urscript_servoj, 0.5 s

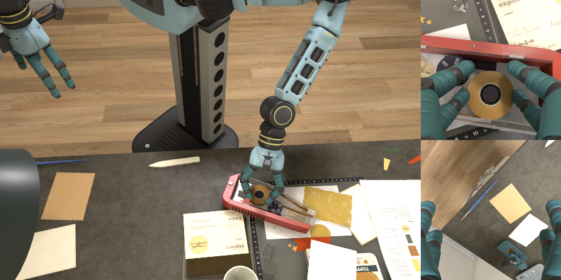R joints 126 -11 -114 57 -44 87 149, 465 92 311, 0 0 -100, 0 100 0, 112, tips 19 -66 131, 19 66 131, -19 66 131, -19 -66 131. L joints 70 130 -116 125 -152 21 -25, 259 560 40, 53 28 -80, 46 -89 0, 33, tips 19 24 131, 19 -25 131, -19 -31 132, -19 31 132. Torso joints 653. Camera 643 733 829, -44 -39 -81, -66 75 0
servoj([2.1989, -0.1894, -1.9920, 0.9971, -0.7656, 1.5234, 2.5972]) # right
rq_move(0) # right
set_thumb([0.019, -0.066, 0.131]) # right
set_index([0.019, 0.066, 0.131]) # right
set_middle([-0.019, 0.066, 0.131]) # right
set_ring([-0.019, -0.066, 0.131]) # right
servoj([1.2226, 2.2683, -2.0325, 2.1849, -2.6538, 0.3590, -0.4293]) # left
rq_move(180) # left
set_thumb([0.019, 0.024, 0.131]) # left
set_index([0.019, -0.025, 0.131]) # left
set_middle([-0.019, -0.031, 0.132]) # left
set_ring([-0.019, 0.031, 0.132]) # left
set_torso([0.653])

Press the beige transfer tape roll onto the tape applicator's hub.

servoj([2.2019, -0.1861, -1.9907, 1.0006, -0.7650, 1.5237, 2.5975]) # right
servoj([1.2207, 2.2749, -2.0287, 2.1906, -2.6484, 0.3566, -0.4344]) # left
rq_move(175) # left
set_thumb([0.019, 0.026, 0.131]) # left
set_index([0.019, -0.026, 0.131]) # left
set_middle([-0.019, 0.011, 0.114]) # left
set_ring([-0.019, -0.011, 0.114]) # left
